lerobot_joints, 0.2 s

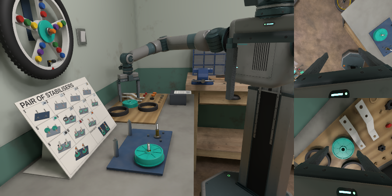R joints 58 87 -70 101 86 -78 106, 449 -621 63, 0 0 -100, -100 4 0, 118. L joints 107 52 -89 107 104 -100 71, 562 299 304, 0 0 -100, 26 -97 0, 128. Torso joints 677. Base. Camera 978 519 442, -48 -83 -29, -86 51 -4
{"right_j1.pos": 57.9, "right_j2.pos": 87.5, "right_j3.pos": -70.4, "right_j4.pos": 101.1, "right_j5.pos": 86.0, "right_j6.pos": -77.7, "right_j7.pos": 105.9, "right_grip.pos": 92, "left_j1.pos": 106.9, "left_j2.pos": 51.8, "left_j3.pos": -89.4, "left_j4.pos": 106.7, "left_j5.pos": 103.8, "left_j6.pos": -100.1, "left_j7.pos": 71.1, "left_grip.pos": 100, "t1.pos": 677.4, "forward.pos": 0.0, "left.pos": 0.0, "turn_left.pos": 0.0}

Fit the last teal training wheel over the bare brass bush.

{"right_j1.pos": 55.9, "right_j2.pos": 86.7, "right_j3.pos": -71.7, "right_j4.pos": 100.2, "right_j5.pos": 85.0, "right_j6.pos": -74.5, "right_j7.pos": 106.0, "right_grip.pos": 92, "left_j1.pos": 106.9, "left_j2.pos": 51.8, "left_j3.pos": -89.4, "left_j4.pos": 106.7, "left_j5.pos": 103.8, "left_j6.pos": -100.1, "left_j7.pos": 71.1, "left_grip.pos": 100, "t1.pos": 677.4, "forward.pos": 0.0, "left.pos": 0.0, "turn_left.pos": 0.0}
